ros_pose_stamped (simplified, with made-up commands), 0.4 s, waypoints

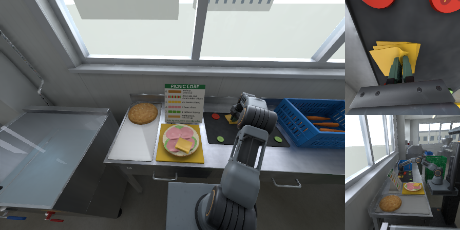R 602 -253 22, 3 0 -100, -97 -22 -3, 7. Base. Camera 21 170 648, 70 3 -72, 4 -100 0
pose: {position: {x: 0.6023, y: -0.2533, z: 0.0222}, orientation: {x: -0.782, y: 0.623, z: -0.011, w: 0.011}}
gripper: {position: 0.0072}
base: {forward: 0.0000, left: 0.0000, turn_left: 0.000}

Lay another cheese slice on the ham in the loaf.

pose: {position: {x: 0.6013, y: -0.2534, z: 0.0181}, orientation: {x: -0.782, y: 0.623, z: -0.011, w: 0.011}}
gripper: {position: 0.0037}
